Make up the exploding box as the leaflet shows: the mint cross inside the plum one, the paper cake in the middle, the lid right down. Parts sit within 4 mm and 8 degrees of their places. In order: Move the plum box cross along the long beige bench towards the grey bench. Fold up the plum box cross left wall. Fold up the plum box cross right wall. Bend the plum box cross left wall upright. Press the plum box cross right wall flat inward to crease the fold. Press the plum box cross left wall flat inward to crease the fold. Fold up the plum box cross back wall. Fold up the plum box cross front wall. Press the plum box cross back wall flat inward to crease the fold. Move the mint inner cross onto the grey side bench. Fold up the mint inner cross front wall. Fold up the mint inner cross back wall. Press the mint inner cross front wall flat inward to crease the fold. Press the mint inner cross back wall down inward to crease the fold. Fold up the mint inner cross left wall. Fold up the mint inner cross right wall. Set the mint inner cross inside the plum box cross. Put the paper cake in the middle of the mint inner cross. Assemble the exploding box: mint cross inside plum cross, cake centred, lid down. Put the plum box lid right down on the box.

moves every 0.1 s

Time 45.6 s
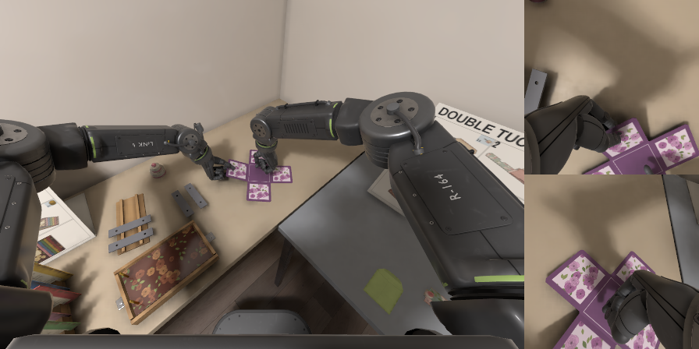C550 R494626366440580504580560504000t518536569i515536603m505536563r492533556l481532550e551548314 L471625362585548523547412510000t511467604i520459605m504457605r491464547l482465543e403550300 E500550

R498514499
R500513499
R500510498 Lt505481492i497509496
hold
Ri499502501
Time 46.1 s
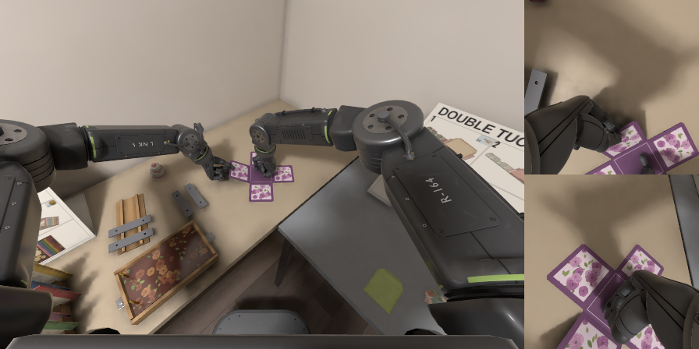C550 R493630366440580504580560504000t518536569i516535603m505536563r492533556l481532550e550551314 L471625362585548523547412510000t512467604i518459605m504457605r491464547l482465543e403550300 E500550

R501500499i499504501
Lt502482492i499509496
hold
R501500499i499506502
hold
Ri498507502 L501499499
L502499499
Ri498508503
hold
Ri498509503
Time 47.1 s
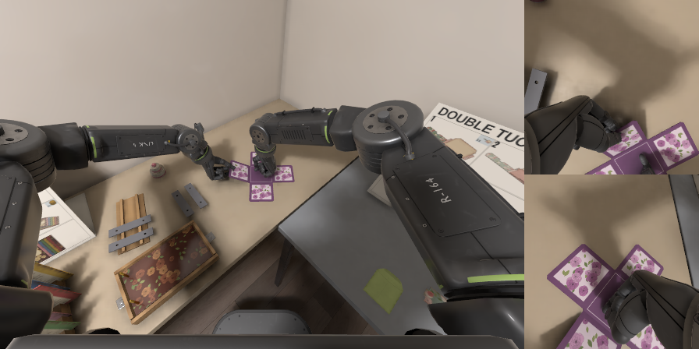C550 R493630366440580504580560504000t518536568i515536603m505536563r492533556l481532550e550551314 L472625362585548523547412510000t513466604i519458605m504457605r491464547l482465543e404550300 E500550

Ri498509503
Ri498511503
Ri497512503 Lt501483493m501508496
Ri497513504 L502498499t500491497i499505498m500504498
Ri498512503 L502497499t500499500i500501500m499500500
Ri497512503 L503496499t500501500i500499500m499499500
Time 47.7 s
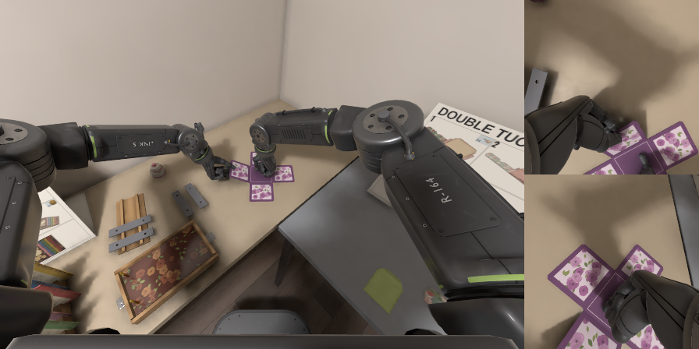C550 R493630366440580504580560504000t518537568i515538603m505536563r492533556l481532550e550551314 L472624362585548523547412510000t513468605i519457606m504456606r491464547l482465543e404550301 E500550

L503496499t500501500i500498500m500498500
Ri497513504 L502496499t500502500i500495501m500498500
L501496499t500502499i500495500m499497500
L500496499t500508499i500488500m500491500r500502502l500500502
Ri498512503 Lt500508500i500489499m501491500r500502503l500501502
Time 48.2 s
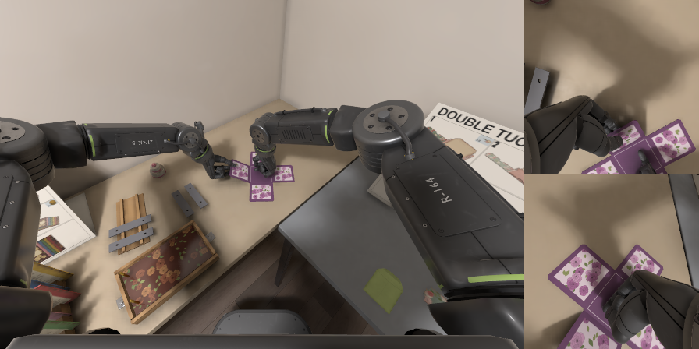C550 R493630366440580504580560504000t518537568i515538604m505536563r492533556l481532550e550551314 L472623362585548523547412510009t513473604i519452607m504450605r491465548l482465544e404549300 E500550

Lt500506500i501491498m501492500r500502505l500502505
L500499500i501494499m501496500r500500504l500501503
Ri497514504 Lr500500503
Ri497513504 Ll501500501
Ri497515504 Lr500500502l501500501
Ri497513504
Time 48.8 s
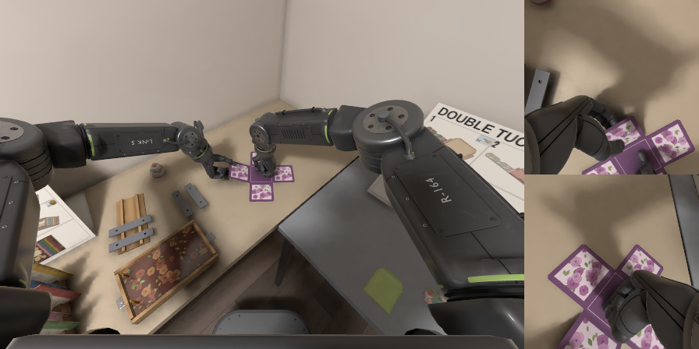C550 R493630366440580504580560504000t518537568i515539603m505536563r492533556l481532550e550551314 L472623362585548523547412510020t513477604i519444605m505444605r491466553l482467548e403549300 E500550

Ri497514504 Lt504499501i501496501l500500501
Ri497513504 Lt523488498i502481501m500490503r500502505l500500501
Lt539472487i503458493m500463502r499494528l500500513
Ri498512503 Lt539457473i502448483m499446494r495460546l494483535
Lt519450464i501458480m499440479r494422531l484448534
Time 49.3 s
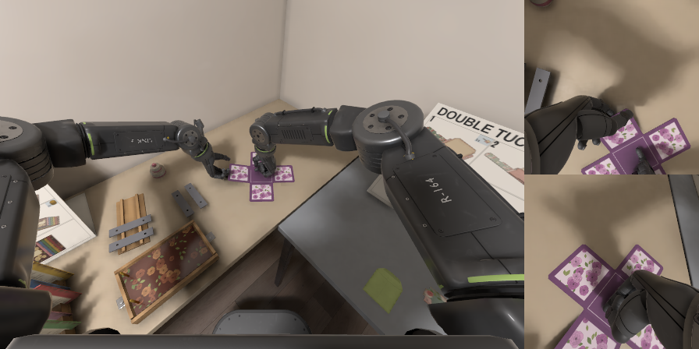C550 R493630366440580504580560504000t518537568i515539604m505536563r492533556l481532550e550551315 L472621363585547524547412509016t555447589i521416603m505420610r490450593l481463572e403549301 E500550

Ri498511503 Lt499459468i502464481r495421505l483431511
Ri498511503 Lt490475480i501468481m499453474l489448493
Ri498509503 Lt493491493i499485492m499465481l498482492
Lt497504504i497502502m498484492r498477491l500497497
R498502503i498507502 L498503503500500500500t494518510i492527511m499522496r499506498l501513508
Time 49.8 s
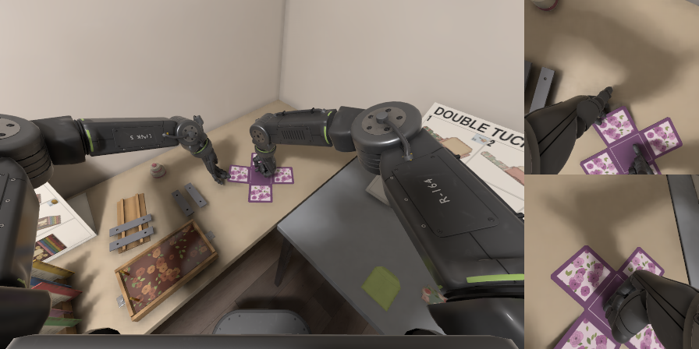C550 R493630367439579504580560504000t518537568i515540604m505536563r492533556l481532550e549552316 L472619364584548524547412509000t550417566i521404600m504410610r488419604l467404578e403548303 E500550

Ri499507502 L500502503500500499500t485530511i493550509m500550474r502540482l508548504
Ri499506502 Lt475538502i495549503m501552456r503546459l514562482
Lt475533495i500538499m501542457r502533455l512549466
Ri499507502 Lt484521495i500512498m501513472r501510469
Lt491511496i500504499r501501488
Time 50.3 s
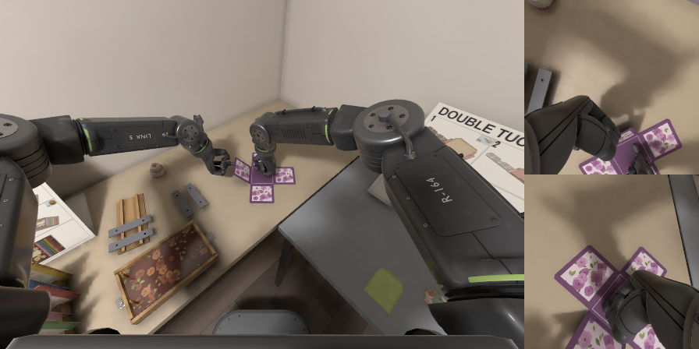C550 R493630366440580504580560504000t518537568i515539604m505536563r492533556l481532550e550551314 L473618363585547524546412509000t521460570i514455606m505463564r491466558l481468553e403548300 E500550

L500499499t496502498i500503499m501500497r501500496l501500495
Ri499505502 Lt498502499i500503499
Ri498506502 Lt499501499i500502499m500500499r500500499
Ri499504502 Lt499501499
Ri499503501
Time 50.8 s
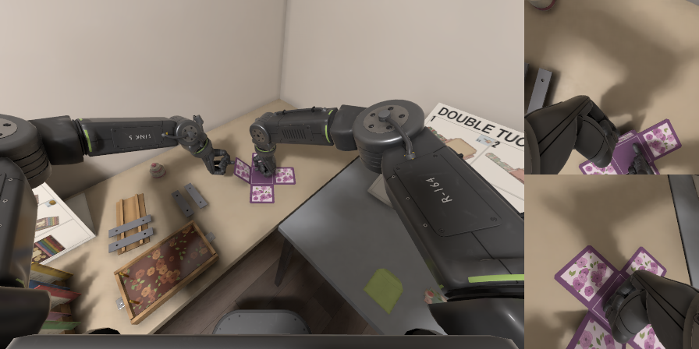C550 R493630366440580504580560504000t518537568i515538604m505536563r492533556l481532550e550551314 L473618363585547524546412509000t518463568i515461604m505463562r492466555l481467550e403548300 E500550

Ri499502501 Lt499500500i500499500
Ri500501500 Li500499500
R500502499
R500503499i500501500 Li500499500
R500503499 L502501500500501502500i500499500
Ri499502501 L505502501500503504500
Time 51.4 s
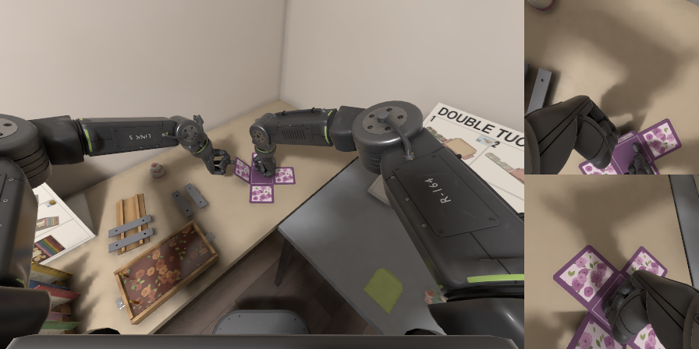C550 R493630366440580504580560504000t518537568i515536602m505536563r492533556l481532550e550551314 L473618363585547524547412509000t518463568i515462604m505463562r492466555l481467550e403548300 E500550

Ri499502501 L509499502500506508500i500499500
Ri499501501 L514493502500508512500i499497501
Ri500501500 L518488501501509514500
Ri500501500 L521485501502510516500i500499501
Ri500501500m501500500 L524486500502511516500i500499500
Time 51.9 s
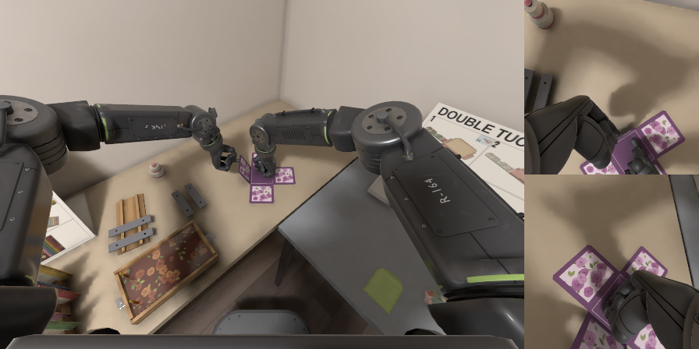C550 R493631366440580504580560504000t518537568i515535602m505536562r492533556l481532550e550551314 L478616364578560515561421502000t518463568i515461604m505463562r492466555l481467550e411544304 E500550

Ri499501501 L525488500503511516500i500499500
Ri499503502 L525491500502509514500
Ri499503501m500501500 L525493500502508511500i500501500
Ri499504501 L525497499501505508500
Ri499505502 L525500499i500501500
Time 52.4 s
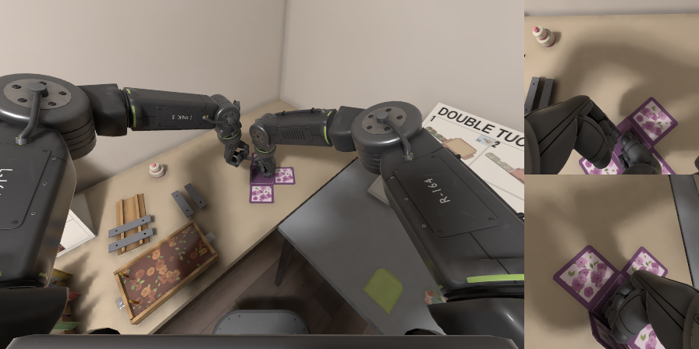C550 R493631366440580504580560504000t518537568i515535602m506537562r492533556l481532550e549551314 L487614364569572508573432493000t518463568i515460604m505463562r492466555l481467550e423539309 E500550

Ri499505502 L521501499
R500501498 L514500499
L512498498i500501500
Ri499505502 L510495498i500503499
R496499498 L507491498i501504499
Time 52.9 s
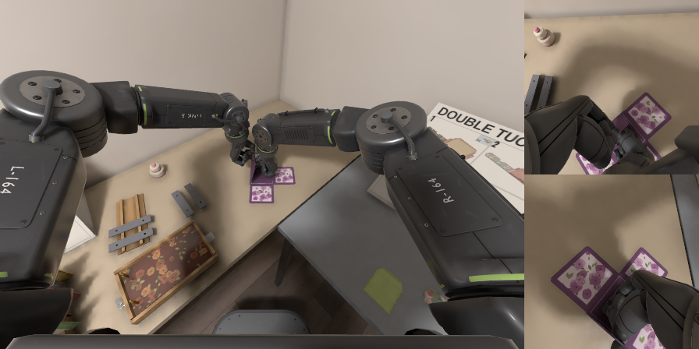C550 R494630366439579504579561504000t518539567i515536603m506536562r492533556l481532550e551551314 L491613364567573508574433493000t518463568i514454606m505463562r492466555l481467550e427539310 E500550

R496496498i499504502m499501501 L503487498
R496490498t500497501 L500488498i501506498
R497485498 L497491498499500500500e500494499
R508482497i499505501m500499500 L496495499499500501500i501510498
R524481495i499506501 L496498499499500502500i502511497
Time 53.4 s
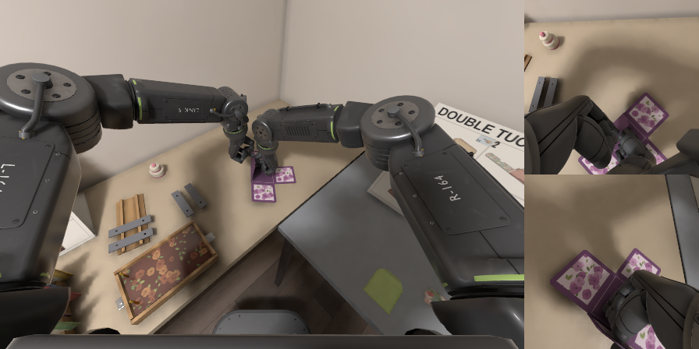C550 R495626366439579504579561504000t518537567i515538604m505537563r492533556l481532550e552549314 L490609364567574507574433493000t518463568i514458605m505463562r492466555l481467550e427536309 E500550

R544482494500501499500t499498501 L496500499499500502500i502509497
R560482494499501500500i500502501e551480492 L495500499499500502500i501504498
R570487494498501502500t500501500e558485488 L495499499499500502500i499499500
R574493496497500504500e558492485 L495499499499500503500i500499500
R571502497497500505500 L494499499499500503500i499498501
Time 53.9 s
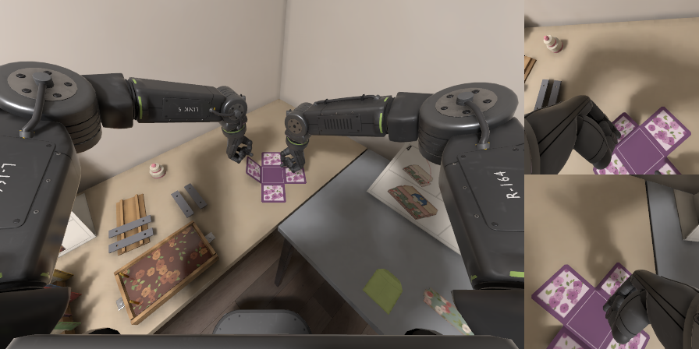C550 R518622364437578503578563502000t518537568i515540605m505536562r492533556l481532550e571542311 L488610364565576506576436494000t518463568i515463603m505463562r492466555l481467550e427536309 E500550

R565510498497499505500 L494500499499500503500i500499500
R548517498498500504500 L495500499498500504500
R529522498 L497501499498499504500i500499500
R512519499 L504503499498499504500i499496501
L512505499
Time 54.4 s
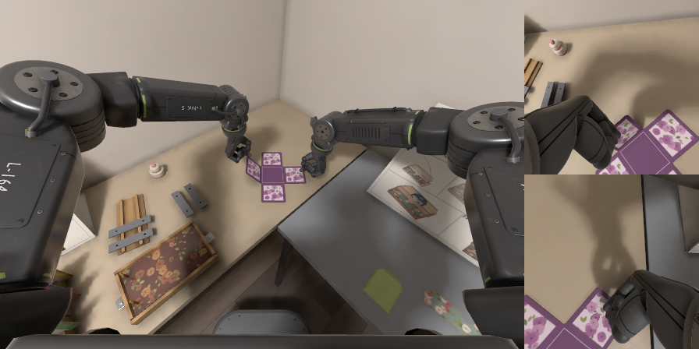C550 R533628364434575501575566501000t518537568i515540605m505536562r492533556l481532550e583547306 L487611364561579505579439496000t518463568i515462604m505463562r492466555l481467550e429536310 E500550

L521508499
L528510499i500499501
L530519498
L529529498
L524534499i500498501
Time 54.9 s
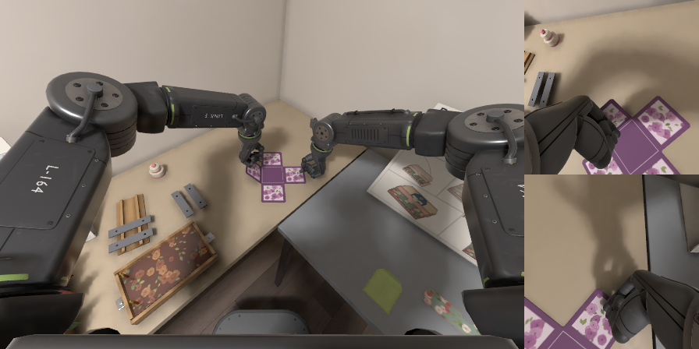C550 R533629364434575502575566501000t518537568i515540605m505536562r492533556l481532550e583548307 L497618364560580504580440497000t518463568i515461604m505463562r492466555l481467550e438540312 E500550

L519535499
L513530498
L508524498
L504520498i500501500e506519501
L501517499e503520500
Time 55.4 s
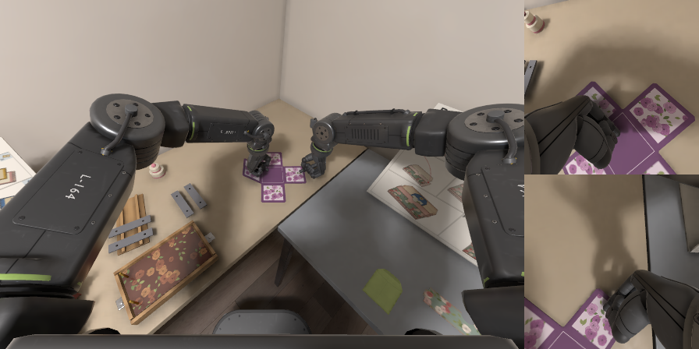C550 R533629364434575502575566501000t518537568i515540605m505536562r492533556l481532550e583548307 L502628364560580504580440497000t518463568i515460605m505463562r492466555l481467550e444548313 E500550

L500513499
hold
hold
Li499497501
Li499496501
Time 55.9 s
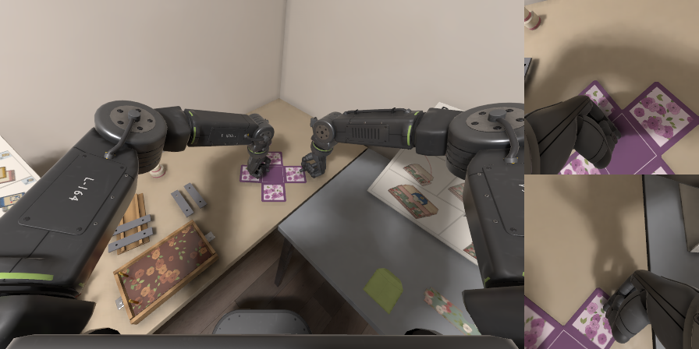C550 R533628364434575502575566501000t518537568i515540605m505536562r492533556l481532550e583547307 L502630364560580505580440497000t518463568i515464603m505464562r492466555l481467550e444551313 E500550

Li499495502
Li499495502
R500499499
R507497500 L500499500i498493502
R516493503 L500496503i498492503
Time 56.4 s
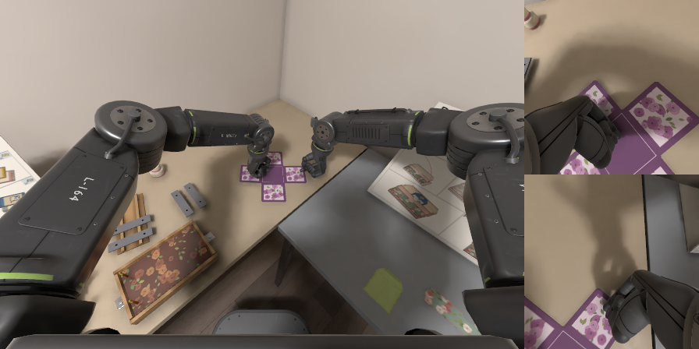C550 R534628364434575502575566501000t518537568i515540605m505536562r492533556l481532550e584547307 L502630364560580505580440497000t518463568i515464603m505464562r492466555l481467550e444551313 E500550

R521492503e508496496 L501492503
R520494503 L503489503
R513498501 L509489501i498493502
R506502500 L516492499i500498500
R501504499 L517498498i500502499
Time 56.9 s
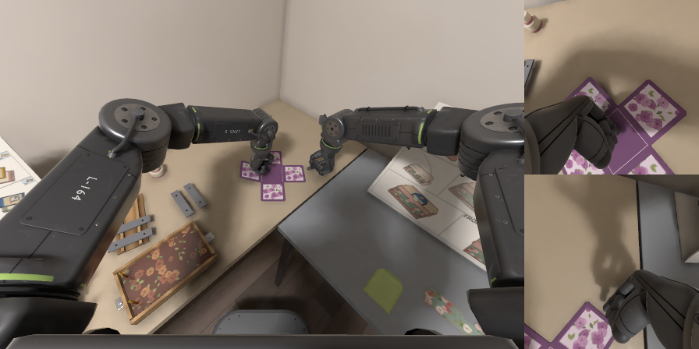C550 R540627365434575502575566501000t518537568i515540605m505536562r492533556l481532550e586546305 L505627365560580504580440497000t518463568i514457605m505464562r492466555l481467550e446550313 E500550

L515504498
L509509499i500502500
L504511499i500501500
L501509499i500501500
L499505499i500501500
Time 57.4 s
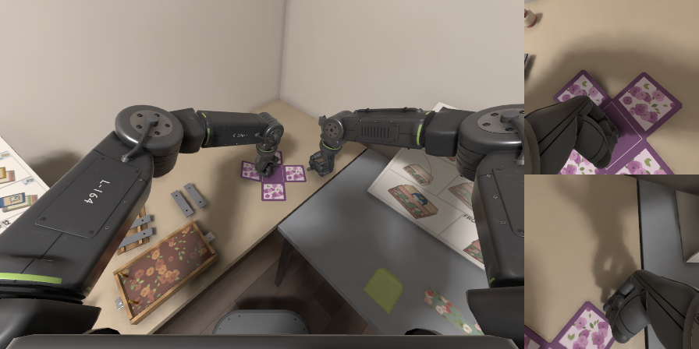C550 R539628365434575502575566501000t518537568i515540605m505536562r492533556l481532550e586547305 L508630365560580505580440497000t518463568i515463603m505464562r492466555l481467550e451553313 E500550

hold
Li499496502
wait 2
R499503501
R498507503500499500500
R496507503 Li499494502
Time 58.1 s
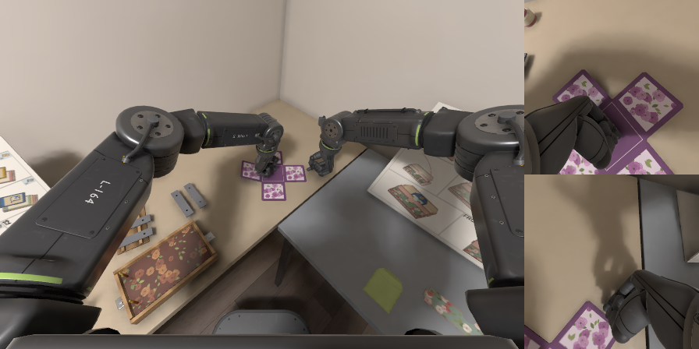C550 R539629366434575501575566501000t518537568i515540605m505536562r492533556l481532550e586548306 L508630366560580505580440497000t518463568i515464603m505464562r492466555l481467550e451553313 E500550

R495505502
R494502501 Li499493502
R494501500
R494500500 Li499492503
R494500499i499503501 Li498491503
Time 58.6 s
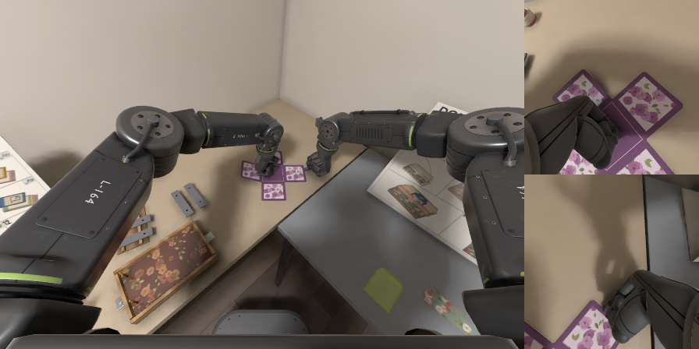C550 R538630367434575501575566502000t518537568i515538604m505536562r492533556l481532550e584549307 L508630366560580505580440497000t518464568i515464603m505464562r492466555l481467550e451553313 E500550

R495499499
R495498499i499504501 Li498489503
R496496499 Li498488504
R496494499i499503501 Li498487504
R496490499i499504501
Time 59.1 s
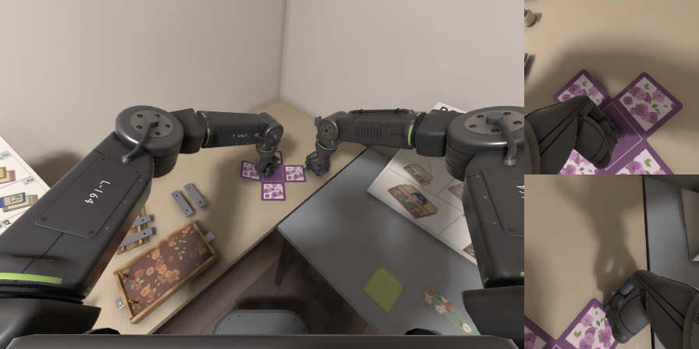C550 R537629367434575501575566502000t518537568i514541605m505536562r492533556l481532550e584548307 L508630366560580505580440497000t518463568i515463603m505464562r492466555l481467550e450553313 E500550

R495486499i499502501 Li498488503
R494483499i499500500 Li498487504
R492482499i500498500 Li497485504
R491481499i500496499
R489482499i501494498 Li497485504
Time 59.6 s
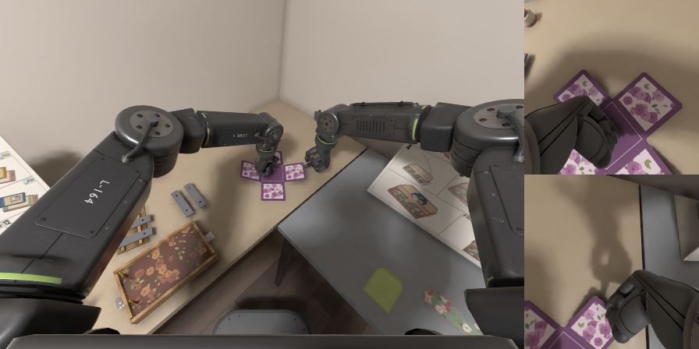C550 R535623367434575501575566502000t518537568i513547606m505536562r492533556l481532550e584545307 L508630366560580505580440496000t518463568i515462604m505464562r492466555l481467550e450553313 E500550

R488484499i501493498 Li497485504
R488486499i501492498 Li497485504
R497490500i501492497e499495500 Li497485504
R509497500e504497498
R521511500
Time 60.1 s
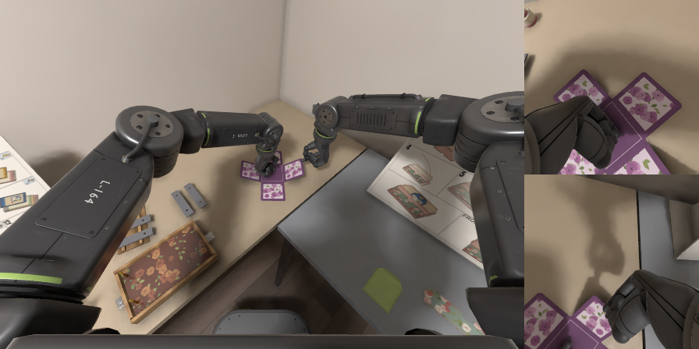C550 R534618367434575501575566502000t518537568i515537604m505536562r492533556l481532550e584543306 L508630366560580505580440496000t518463568i515462604m505464562r492466555l481467550e451553313 E500550

R527524499
R520530499 Li497484504
R509528499 Li497483504
R501519500 Li497484504
Li497485504
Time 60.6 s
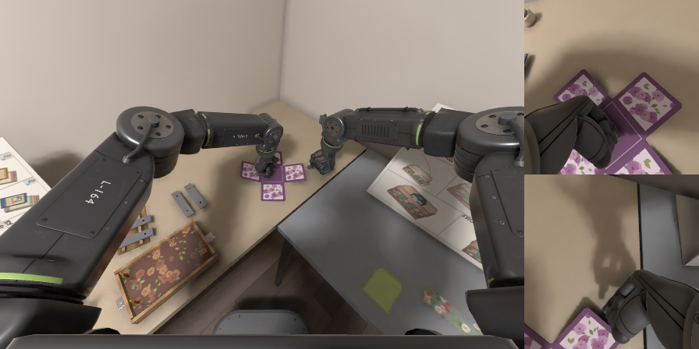C550 R540628367434575501575566502000t518536568i515537603m505536562r492533556l481532550e586548306 L508630366560580505580440496000t518463568i515462604m505464562r492466555l481467550e451553313 E500550

hold
hold
hold
R496500499 Li497483504
R492500498500501500500
R489500498
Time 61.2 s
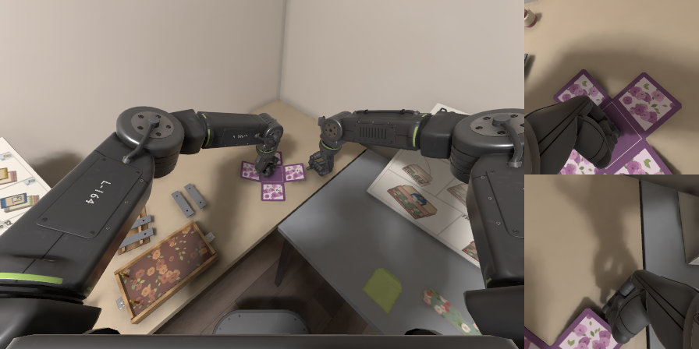C550 R539629367434575501575566501000t518536568i515537603m505536562r492533556l481532550e585549306 L508630366560580505580440496000t518463568i515461604m505464562r492466555l481467550e451553313 E500550

R488499499 Li497484503
R489496499
R490491499 Li497483504
R490484499501500499500
R489478499502500499500 Li498486504
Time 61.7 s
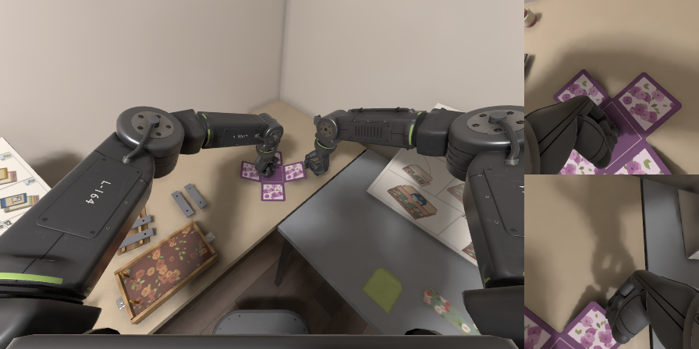C550 R535627366434575502575566501000t518536568i515537603m505536562r492533556l481532550e584548307 L508630366560580505580440496000t518463568i515461604m505464562r492466555l481467550e451553313 E500550

R487476500503500499500e495483501 Li498487503
R484476500504500499500 Li498489503
R481477499504500499500 Li498487504
R478479499504500499500 Li497485504
R475482499504500499500 Li498490503
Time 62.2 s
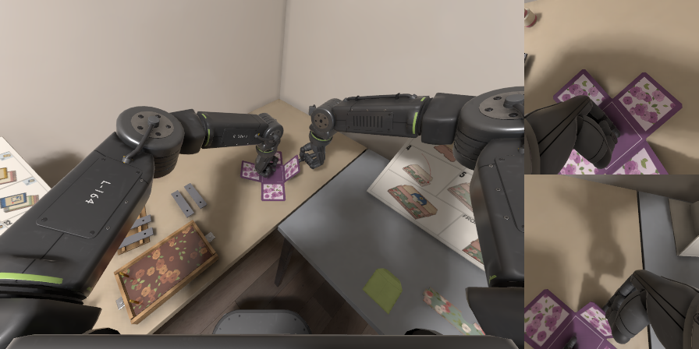C550 R530618367435576505576565504000t518536568i515537603m505536562r492533556l481532550e582541307 L508630366560580505580440496000t518463568i515461603m505464562r492466555l481467550e451553313 E500550

R473485499504500500500 Li498488503
R471489499503500500500 Li498488504
R471492499 Li499492503
R470497499 Li499494503
R472500500 Li499496502
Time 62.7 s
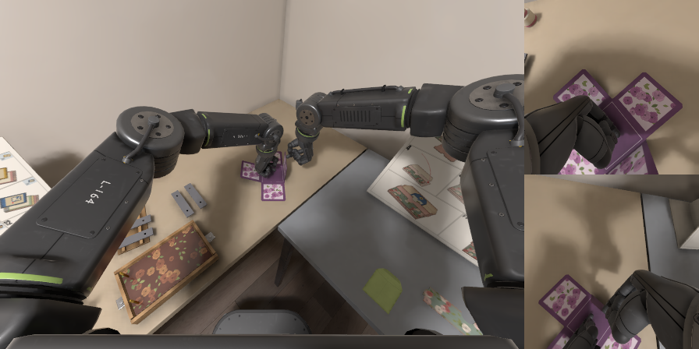C550 R519614366436576508576564506000t518536568i515537603m505536562r492533556l481532550e576539309 L508630366560580505580440497000t518463568i515462603m505464562r492466555l481467550e451553313 E500550

R478500500
R485499500 Li499497501
R491495499 Li499495501
R494491499
R499487499i500501501 L501498498i499495502
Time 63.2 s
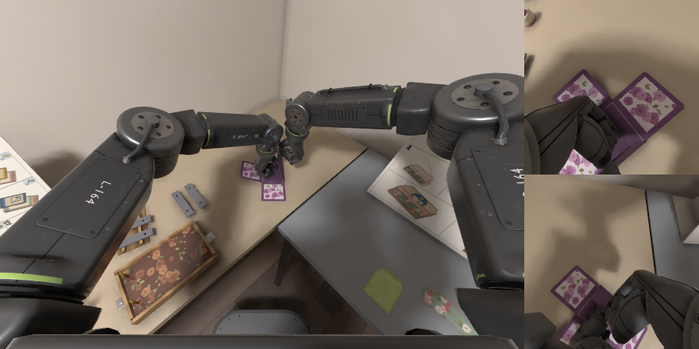C550 R513613366435576508576564506000t518536568i515537603m505536562r492533556l481532550e572539310 L508631366560580505580440497000t518463567i515464602m505464562r492466555l481467550e451554313 E500550

R503486499e501491498 L500494498i499494503
R507489499 L500488498i499495502
R507493498499500499500i499503501 L497483498i500498501
R506497498 L485480500i500499500
R506499499499500498500 L470480502i500501500
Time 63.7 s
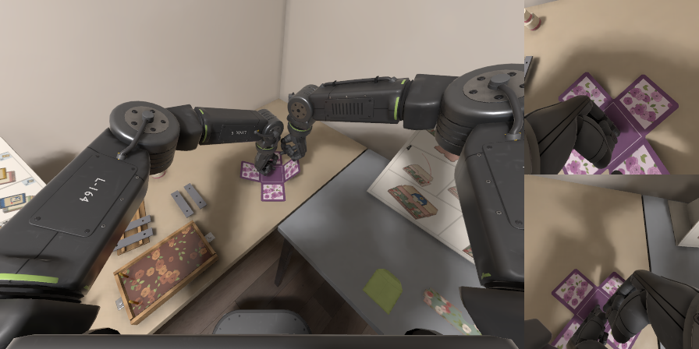C550 R514609366436576508577564506000t518537568i515540604m505536562r492533556l481532550e573536309 L507626365560580505580440497000t518463567i515459605m505464562r492466555l481467550e449551313 E500550

R505500499 L453482502499501499500
R505500499499500498500 L441484503i500501500
R505499499 L433490502498501497500
R505499499499500499500 L431497501497500495500
R506500499499500499500 L436506500497500495500
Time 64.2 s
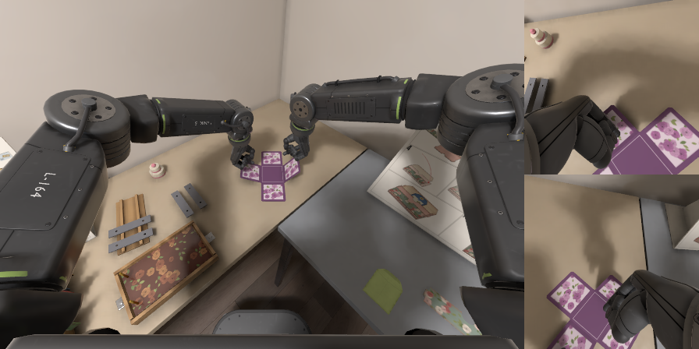C550 R517609366437578507578563505000t518537568i514540605m505536562r492533556l481532550e574536309 L486621367562578503578438497000t518463567i515460605m505464562r492466555l481467550e430546311 E500550

R506500499498500499500 L445513499497500496500
R505501499498500498500 L463519499
R502502499497500498500 L480521499499500499500
R494503499498500498500 L493516499
R485505499
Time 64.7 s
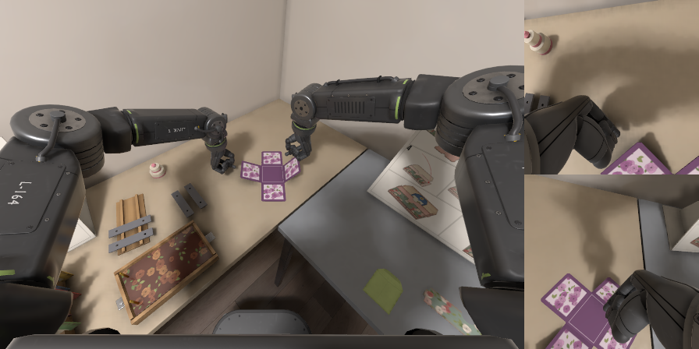C550 R518610366439579504579561503000t518537568i514540605m505536562r492533556l481532550e573537309 L472628367565576501576435499000t518463567i515460605m505464562r492466555l481467550e420550309 E500550

R476508499
R470512499
R469522499
R471531499
R477535499e473522507
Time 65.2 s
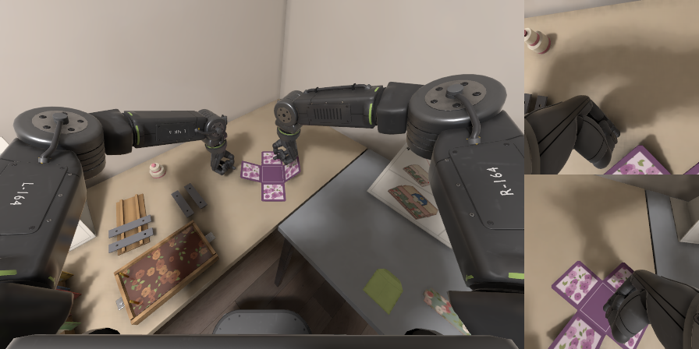C550 R508616366440580504580560503000t518537568i514540605m505536562r492533556l481532550e565541312 L472628367565576501576435499000t518463567i515460605m505464562r492466555l481467550e420551309 E500550

R483534499e478522505
R489528499e483520504
R493523498e491521502
R497519499e495518501
R499516498e496519501
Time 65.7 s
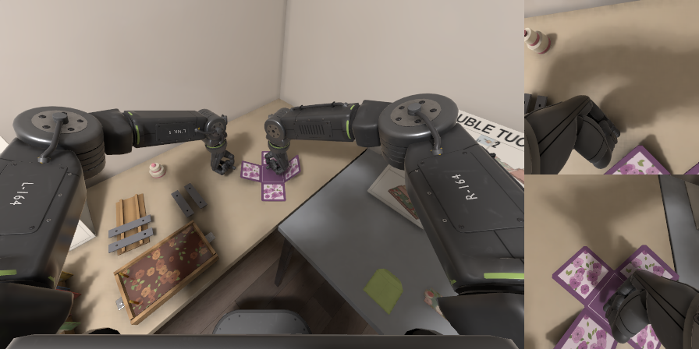C550 R503628366440580504580560503000t518537568i514540605m505536562r492533556l481532550e559549313 L472628367565576501576435499000t518463567i515460605m505464562r492466555l481467550e420551309 E500550

R500511499
hold
hold
L500500499
hold
Ri499505502
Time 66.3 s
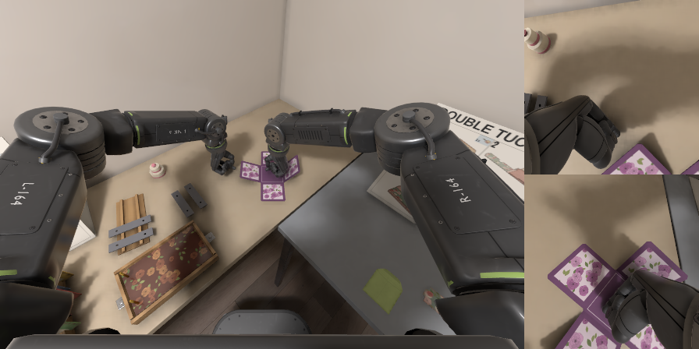C550 R503630366439579504580561503000t518537568i515536603m505536562r492533556l481532550e559551314 L472629367565576501576435499000t518463567i515460605m505464562r492466555l481467550e420551309 E500550

L501499499
Ri499506502 L508495498
Ri499507502 L515491497
Ri499508503 L517491498
Ri499506502 L516494498
Ri499507502 L513494499501500499500
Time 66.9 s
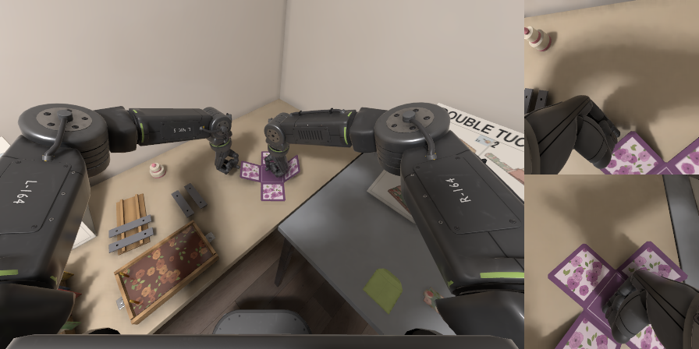C550 R503630367439579504580561503000t518537568i515537603m505536562r492533556l481532550e559551314 L477627366565576501576435499000t518463567i515460605m505464562r492466555l481467550e422550310 E500550

Ri499508502 L511491499502500499500
L511486499503500499500
L512481499503500499500
Ri498509503 L515480499503500499500e506487501
L517479499503500498500
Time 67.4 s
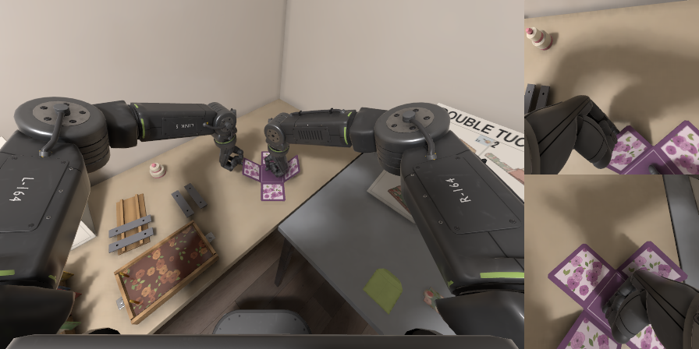C550 R503630367439579504580561503000t518536568i515536603m505536562r492533556l481532550e559551314 L481621366566575504575434497000t518463567i515460605m505464562r492466555l481467550e424547310 E500550

Ri498510503 L520481499504500498500
Ri498512503 L521483498504500498500
Ri497513504 L522486499
Ri497514504 L524489498503500499500
L526492499502500499500
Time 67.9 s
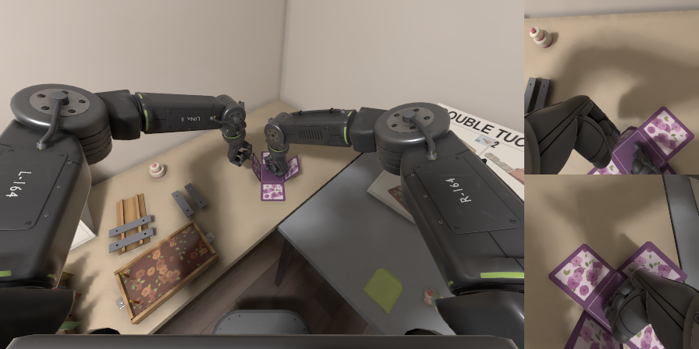C550 R503630367439579504579561503000t518537568i515538604m505536562r492533556l481532550e559551314 L489615366568573507574433494000t518463567i515460605m505464562r492466555l481467550e427543311 E500550

Ri498512503 L527494499
Ri497513503 L527497499
Ri497514504 L526500499
L520501499
Ri497515504 L513500499
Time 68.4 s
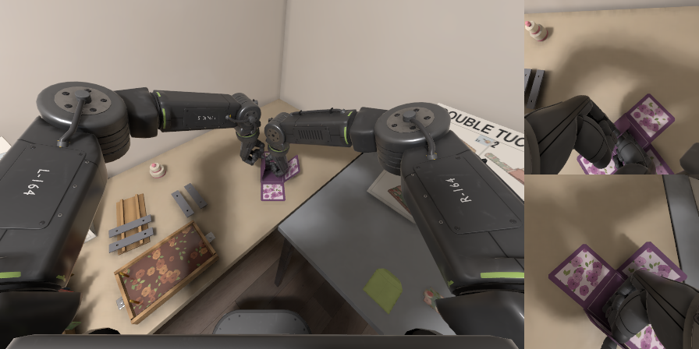C550 R503630367439579505579561503000t518537568i515538604m505536562r492533556l481532550e559551314 L499614366568573508573433493000t518463567i514459605m505464562r492466555l481467550e434543312 E500550

Ri497516504 L510496499i500501500
Ri497516504 L509493499
R498499498 L506489499i501504499
R498496498 L500487499
R498490498t500498501 L488490498502500502500i501506498
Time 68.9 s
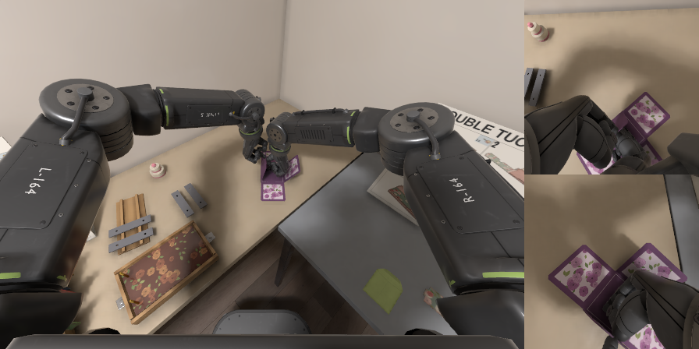C550 R503630367438578504579562503000t518539567i515540604m505536562r492533556l481532550e560551313 L500611366568573508574433493000t518463567i514452607m505464562r492466555l481467550e435542312 E500550

R499483498t500497501i497515503 L476494498503500505500i501507498
R507473498 L465499498504499508500i501506498
R518464499t500499500i499506501 L460502499504499509500i500499500
R531458498501500499500t500501500i501495499 L460506498504499509500i500499500
R541458498502500499500i501492498 L462510498504499508500e483495495
